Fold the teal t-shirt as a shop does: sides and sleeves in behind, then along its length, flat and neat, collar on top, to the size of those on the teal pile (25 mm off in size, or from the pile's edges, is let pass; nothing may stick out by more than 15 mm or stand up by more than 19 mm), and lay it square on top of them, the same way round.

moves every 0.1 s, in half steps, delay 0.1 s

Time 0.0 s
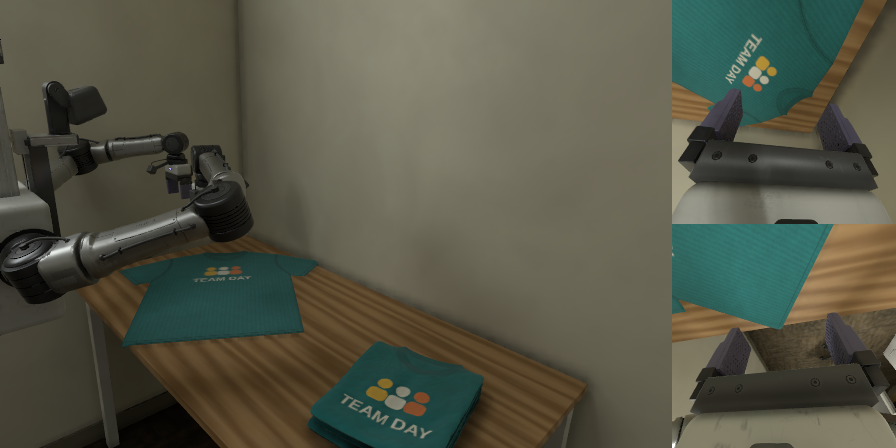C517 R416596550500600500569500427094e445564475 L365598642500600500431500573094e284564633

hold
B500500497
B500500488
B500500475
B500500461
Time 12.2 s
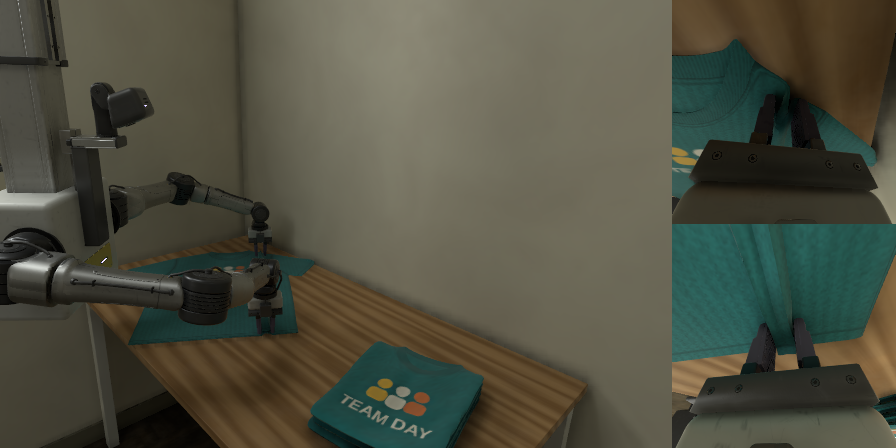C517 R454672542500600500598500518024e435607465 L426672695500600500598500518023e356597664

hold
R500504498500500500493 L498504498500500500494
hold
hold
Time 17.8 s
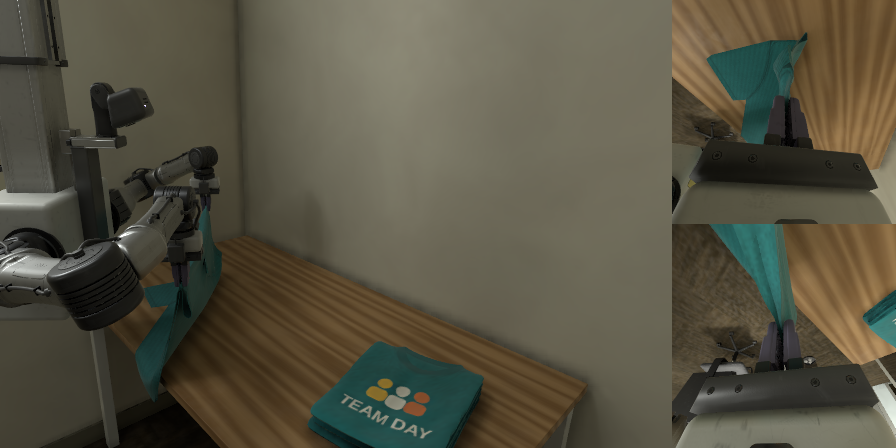C517 R418608482500600500598500518005e416572401 L390608634500600500598500518004e322595666

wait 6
R502500500 L502500502
R504502500 L504502502
R510508501 L508506502
R514510501 L514510503
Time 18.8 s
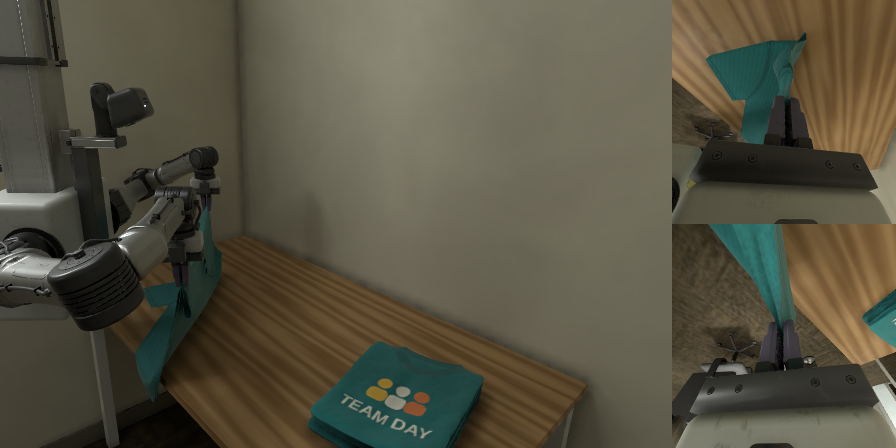C517 R419609482500600500598500518005e417572401 L391609635500600500598500518004e322595666

R518514503 L518514503
R522516505 L522518503
R526522505 L526522505
R530524506 L530524506
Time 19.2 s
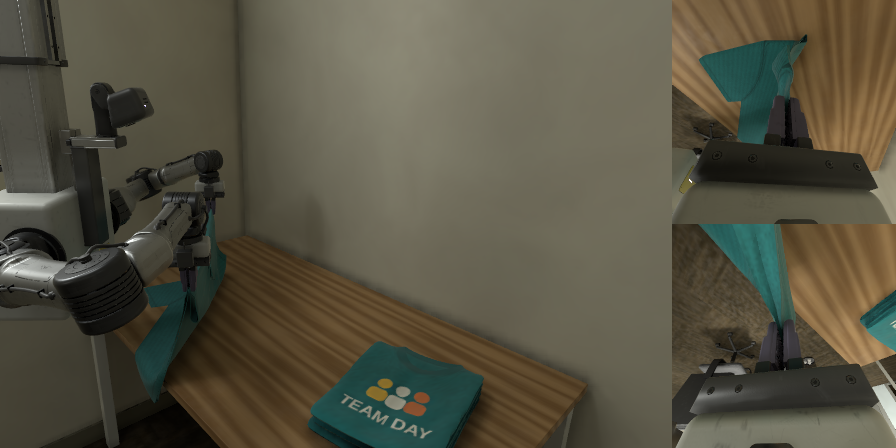C517 R423613483500600500598500518005e418575402 L395613635500600499598500518004e325594666

R534528506 L534528506
R538532506498500502500e509512510 L538532506502500502500
R540534508498500506500 L540534508500500504500
R542534508500500508500 L542532508500500508500
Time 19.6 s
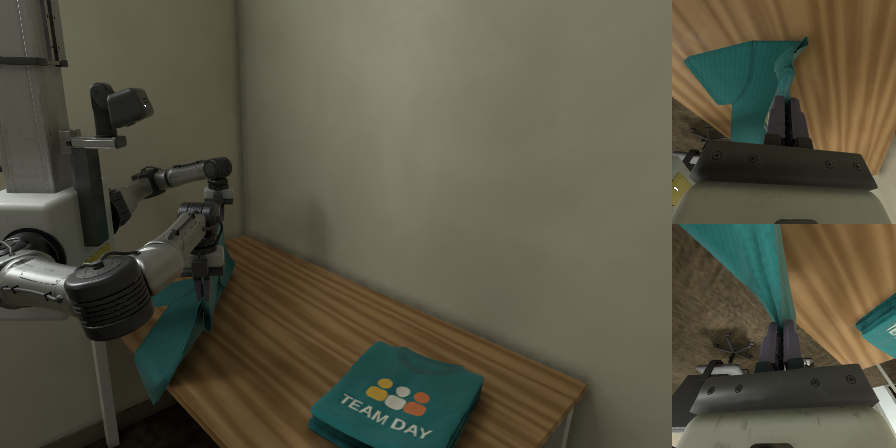C517 R431619485498600499598502518005e420578404 L403619636498600500598502518004e330593666

R540534506500500508500 L540532508499498510500
R540534506498500508500 L540534508499500510500
R540534506497500510500 L540536508498500508500
R540534508497500510500 L540534508498500508500
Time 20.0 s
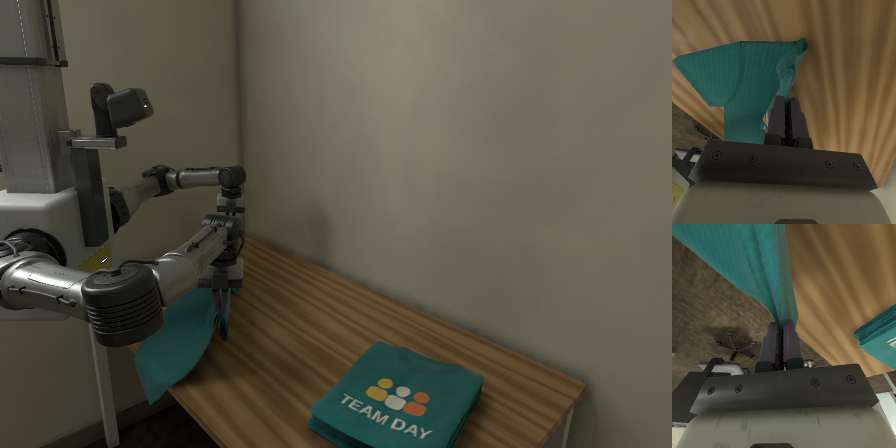C517 R440627486490599498598510518005e423583408 L412627638490600498598510518004e339591667

R540534508498500508500 L540534508497500510500
R540534506498500508500 L540534508499500510500
R540536506499500510500 L540534506500500508500
R540536508499500510500 L538534506500500508500
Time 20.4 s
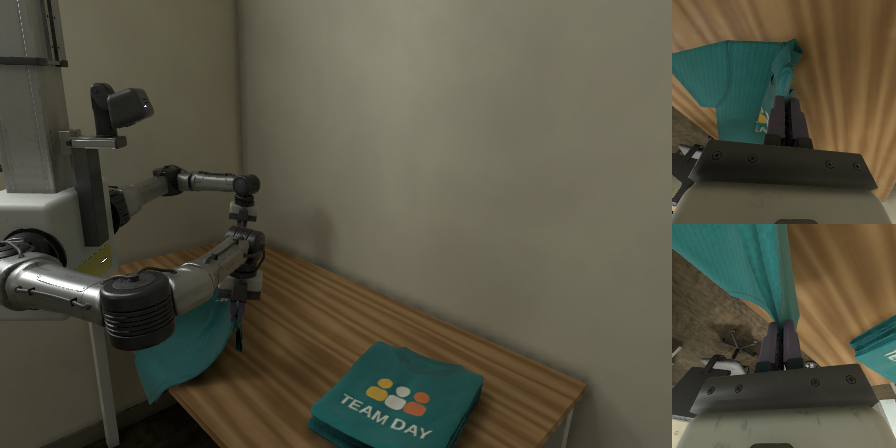C517 R449635488483599497597517518005e426588412 L421635640483599497597517518004e349590666

R538534508497500510500 L538536508497500510500
R538532508498500508500 L540534508497500510500e549494488
R540534508498500508500 L540534508499500510500
R540534506497502510500 L540532508500500508500
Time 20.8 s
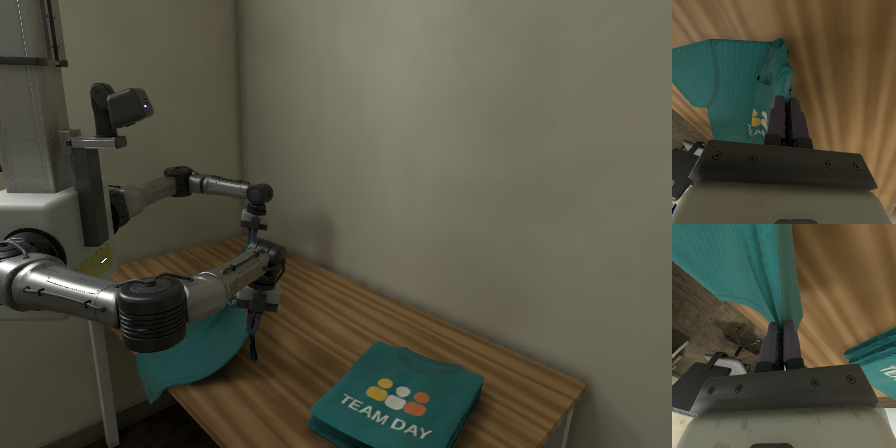C517 R456641489478597495596523518005e429592419 L428641641477597496596523517004e360590663

R540534506499500510500e514514535 L540532508500500508500
R540532506499500510500 L540532508497500510500
R540532506498500508500 L540532506497500510490
R540532508498500508500 L540532506499500510500
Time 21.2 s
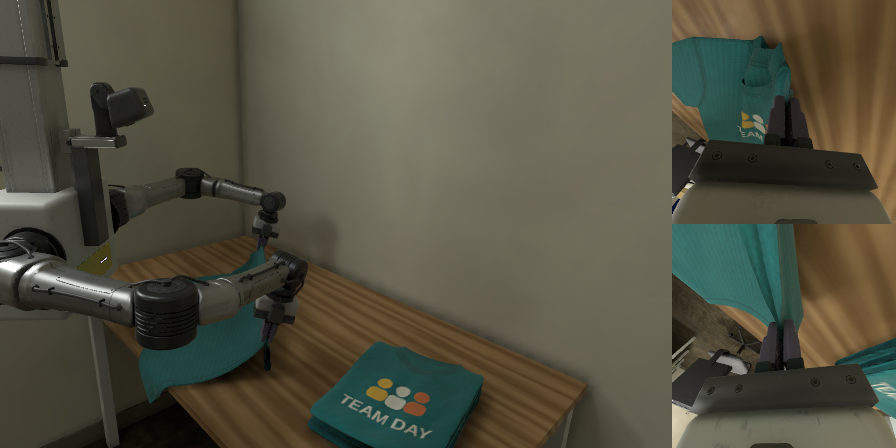C517 R464648491470595495594530517005e432596426 L436648643470595494594530517004e371591660

R540530508498500508500 L538530508500500506500
R540530508500500506500 L538530508500500504500
R538530506 L540530508500500502500
R538530506 L540530506
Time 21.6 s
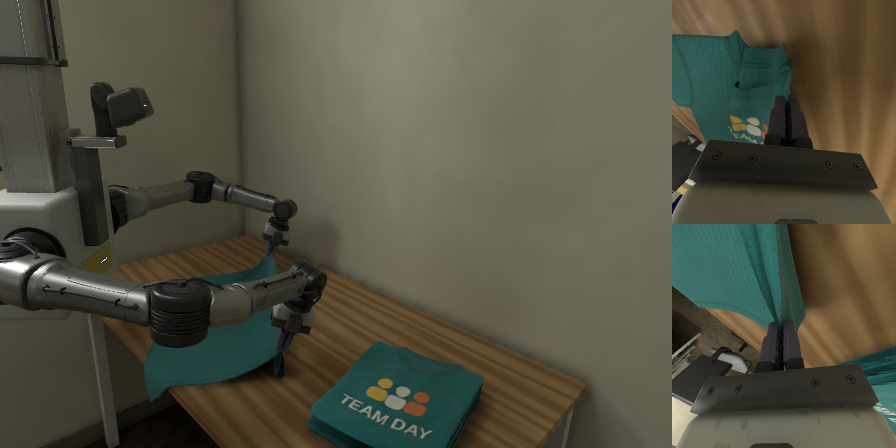C517 R472655492466594494592534517005e434600435 L445655644467594494593534517004e381594655

R540528506 L540528506
R540530508 L540528508
R540530508 L540528508
R540528508 L538530508
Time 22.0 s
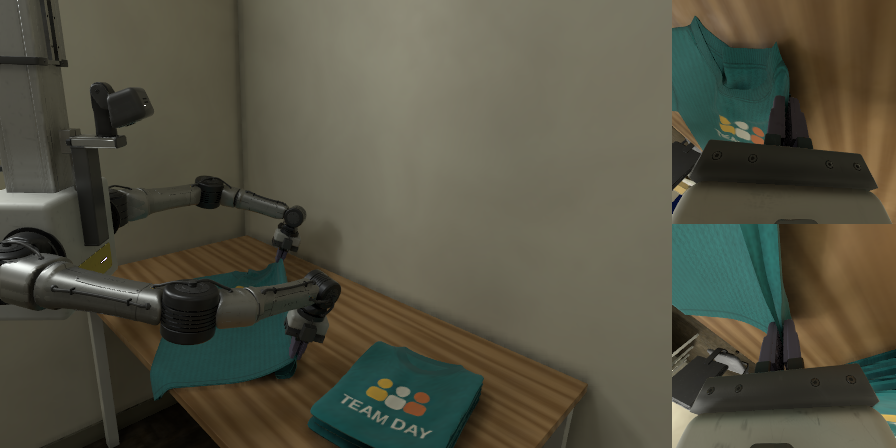C517 R481661494466594494592534517005e435604444 L453661646467594494593534517004e389597650

R536526506498500500500 L536528506
R532524506 L534526506
R528522505 L530522506
R524520503 L524518505
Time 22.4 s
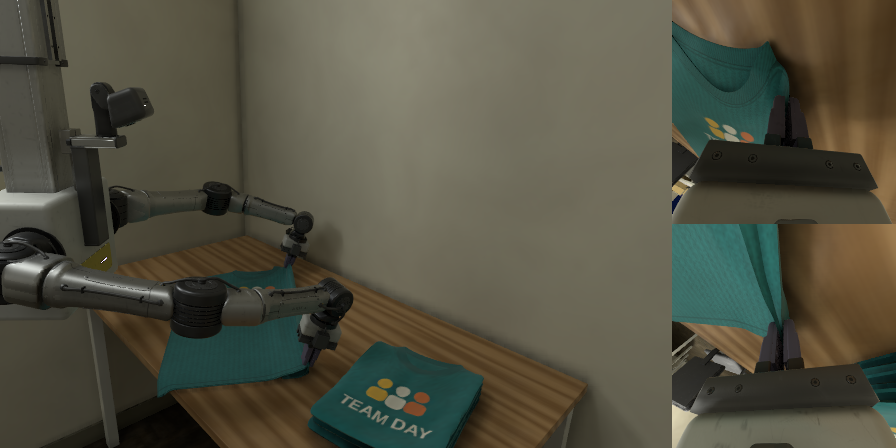C517 R489667495466594494592534517005e436607455 L461667647467594494593534517004e397601643

R520516503 L518514505
R516512503 L514512503
R510508503 L510508503
R506504500 L508504500
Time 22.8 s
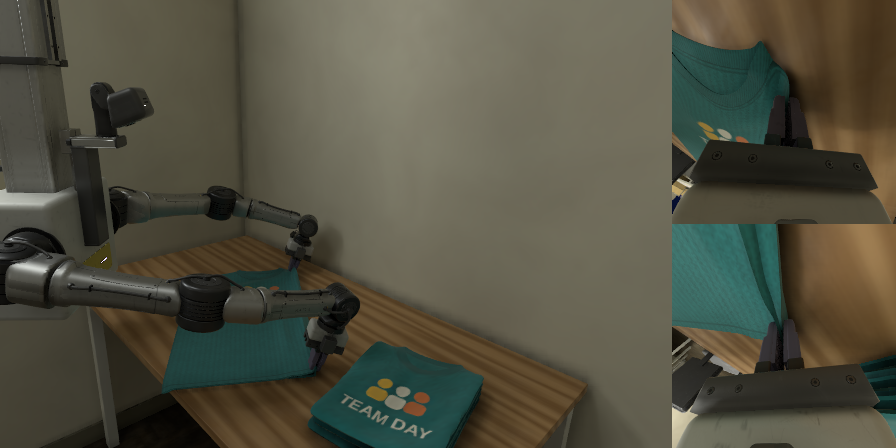C517 R491669496466594494592534517005e435609463 L463669648467594494593534517004e401603639

hold
hold
L500500500500500502500
hold
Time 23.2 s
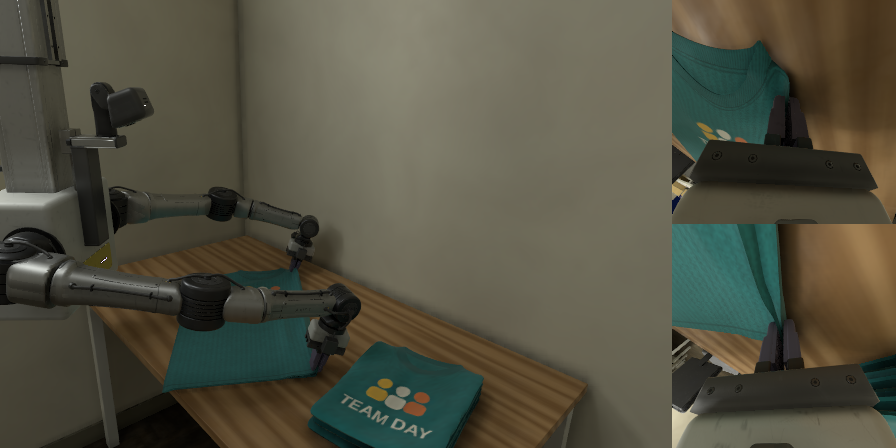C517 R492669496466594494592534517005e435609464 L464669648466594494592534517004e401604639

R500500500 L500500500
hold
R500500500500500500523 L500500500500500500524
R500500500 L500500500
hold
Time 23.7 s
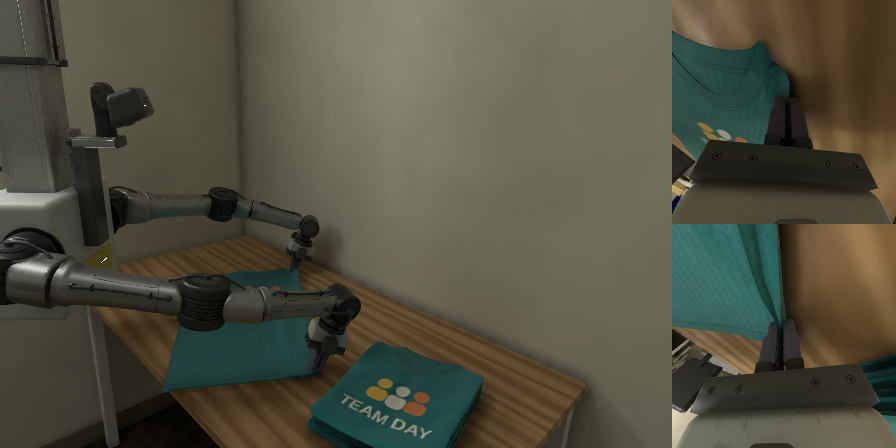C517 R492669496467594494593534517008e435609464 L464669648466594494592534517004e401604638

hold
hold
hold
Le504492498
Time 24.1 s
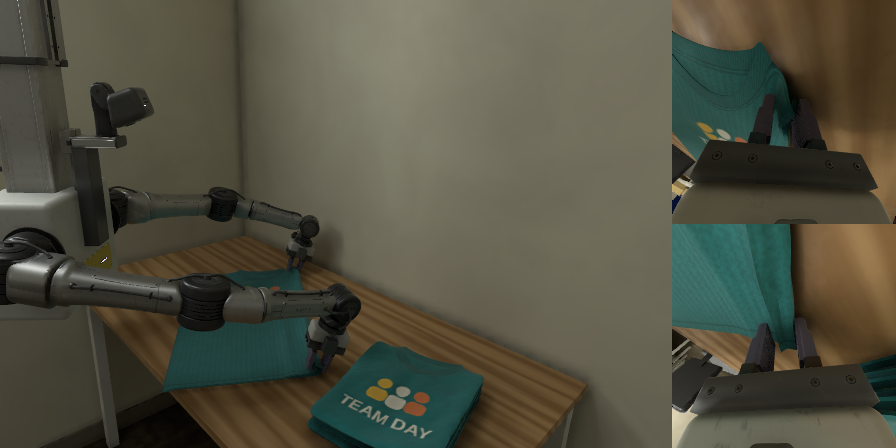C517 R492669496466594494592534517028e435609464 L464669648466594494592534517028e401604638

R502496500 L502494500500500498500
R506488502500500496500 L506486502500500496500
R512478503502500492500 L510480503502500492500
R516472503503500488500 L514472503503500488500
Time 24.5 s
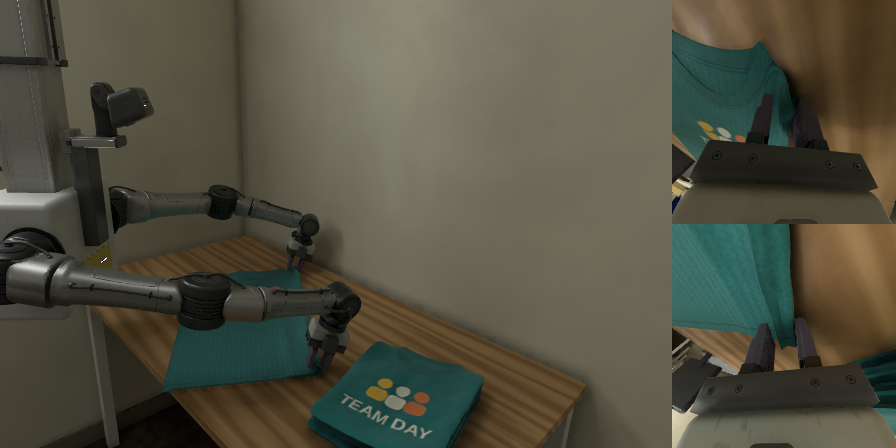C517 R493666496470595494594531517028e435608462 L465666648470595495594530517028e401601639

R516466501503500484500 L516464503503500484500
R514460503503500482532e504464456 L514460503503500482532
R506456500503500484500 L506458500503500484500
R496454498503500488500 L498456500503500488500
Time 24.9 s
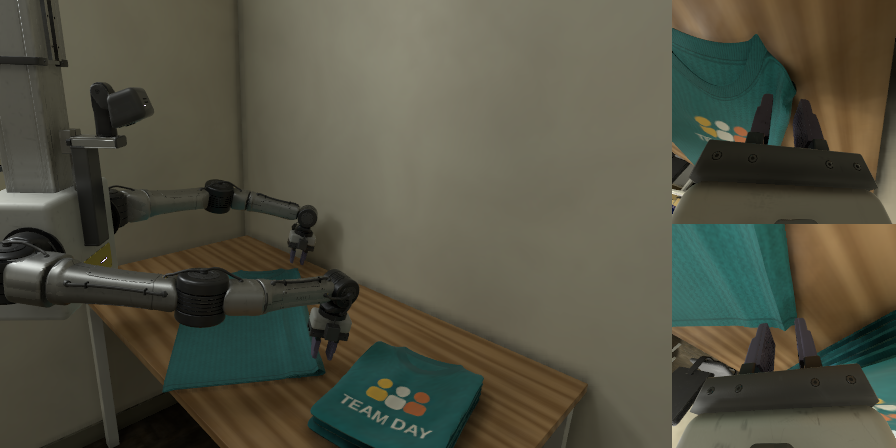C517 R495659496480598496596520518034e437601455 L467659648480598497596520517033e397596644

R488456497502500492500 L488456497500500492500
R480456497502500492500 L480456495500500492500
R470460494502500492500 L470458494500500492500
R460462492502500492500 L460462494502500492500
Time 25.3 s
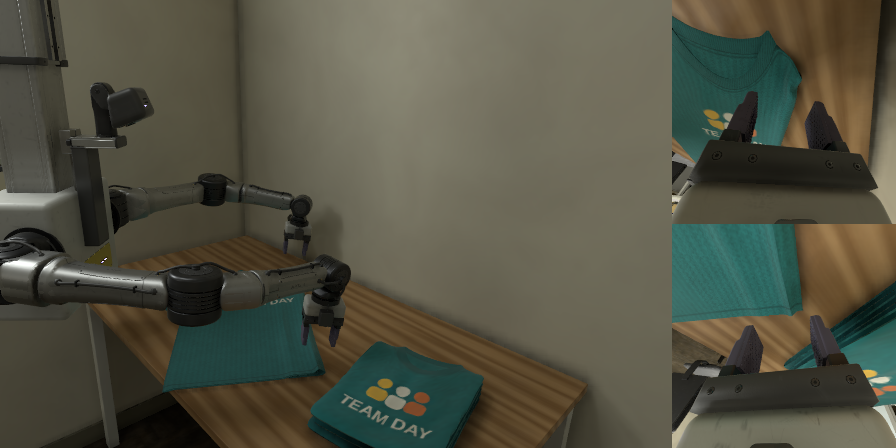C517 R490649495488599498598512518060e436596443 L462648647487599498598513518060e389592650

R450468489502500492500 L448468491502500492500e440478537
R440472489502500492500 L440472489500500492500
R432476489500500494500e483478437 L432478489500500492500
R425484486500500494500e479478435 L425484486500500492500
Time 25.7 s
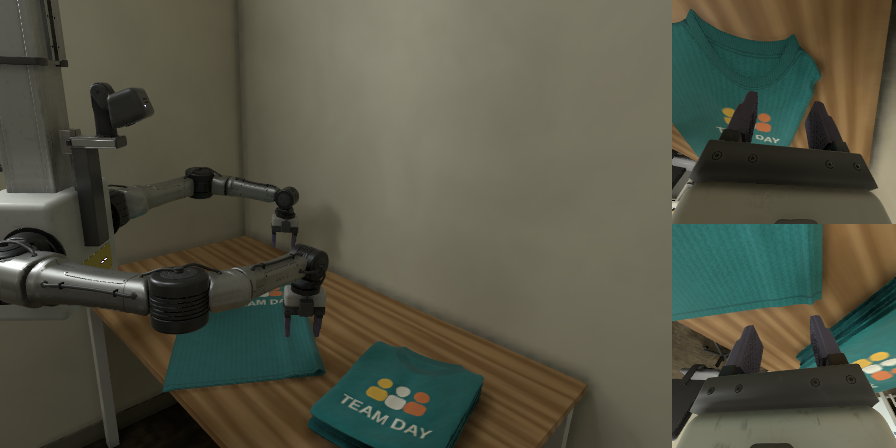C517 R479643493493600498598507518060e433591429 L451643645493600499598507518060e374589658

R423490486502500494500e479486439 L421490486500500494500
R419494484502500494500e477492441 L419494486500500494500
R425496486500500494500 L425498486500500494500
R433502487500500496500 L433500487500500496500
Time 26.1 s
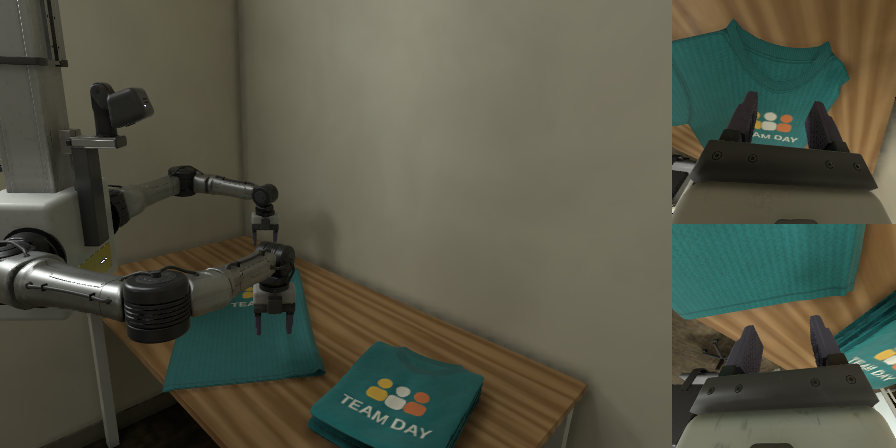C517 R461642490499600499598501518060e428589417 L433642642499600500598501518060e357590664

R448502491500500498500 L448502491500500498500
R466502494 L466502494500500498500
R484500497500500500500 L484500497
R494500500
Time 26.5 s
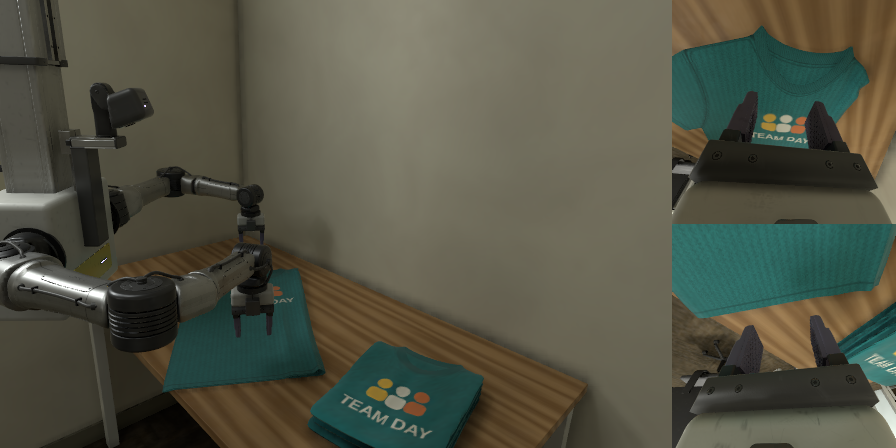C517 R455642489500600500598500518060e426589413 L427642641500600500598500518060e349591666

R500500500 L500500500
hold
hold
R498502500 L498500500
R494502500 L494502500
